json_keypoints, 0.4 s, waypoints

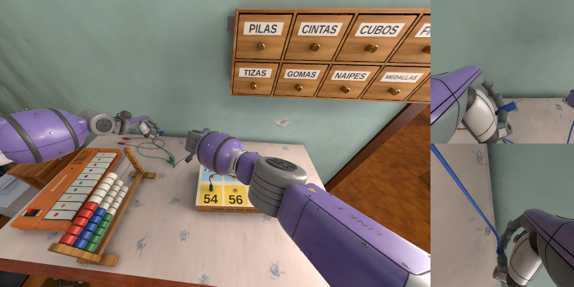R 677 56 44, 34 -57 -74, 87 49 2, 0, tips 18 35 106, 22 56 109, 6 44 65, -10 41 57. L 618 289 135, 13 -56 -82, -97 -23 0, 0, tips 19 -35 106, 19 -55 108, 6 -45 63, -10 -44 55. Base. Camera 176 8 533, 72 7 -69, 9 -100 0
{"right": {"points": [636.2, 125.3, 132.8, 668.5, 51.3, 43.4, 686.1, 61.4, 43.7], "thumb": [17.7, 34.6, 105.9], "index": [21.9, 55.9, 108.8], "middle": [6.5, 43.8, 64.6], "ring": [-10.0, 41.3, 57.0]}, "left": {"points": [601.5, 355.3, 233.2, 607.7, 286.2, 134.8, 627.4, 290.9, 134.8], "thumb": [18.9, -34.7, 106.2], "index": [19.1, -55.3, 107.7], "middle": [6.5, -44.7, 62.6], "ring": [-9.9, -43.5, 55.4]}, "base": [0.0, 0.0, 0.000]}

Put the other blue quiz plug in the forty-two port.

{"right": {"points": [637.2, 125.9, 147.7, 668.5, 51.5, 58.4, 686.0, 61.2, 58.7], "thumb": [18.9, 45.4, 100.5], "index": [20.8, 44.3, 100.9], "middle": [6.5, 44.8, 62.6], "ring": [-10.0, 41.3, 56.5]}, "left": {"points": [601.9, 355.4, 233.6, 607.7, 286.3, 135.1, 627.4, 290.8, 135.2], "thumb": [21.0, -44.8, 102.0], "index": [21.2, -44.1, 100.5], "ring": [-9.9, -43.6, 55.4]}, "base": [-0.8, 0.0, 0.000]}
